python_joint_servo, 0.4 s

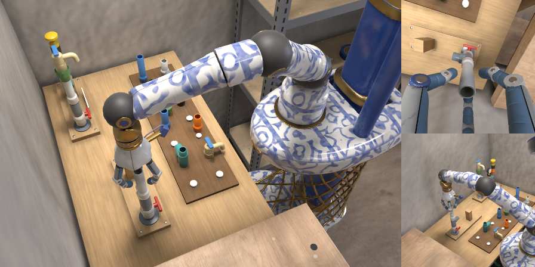R joints -31 45 -40 71 28 75 -83, 605 81 239, -2 0 -100, 27 96 -1, 43, tips 0 -29 146, 26 15 146, -25 15 147. Torso joints 554. Base. Camera 681 648 1091, -25 -58 -78, -91 40 0
arm.servo_j([-0.540, 0.783, -0.697, 1.248, 0.487, 1.301, -1.447])
arm.gripper.move(0.043)
arm.move_thumb(0.000, -0.029, 0.146)
arm.move_index(0.026, 0.015, 0.146)
arm.move_middle(-0.025, 0.015, 0.147)
torso.move(0.554)
base.move(0.000, 0.000, 0.000)

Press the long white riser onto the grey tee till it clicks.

arm.servo_j([-0.726, 0.489, -0.823, 1.704, 0.470, 0.906, -1.441])
arm.move_thumb(0.000, -0.030, 0.146)
arm.move_middle(-0.026, 0.015, 0.147)
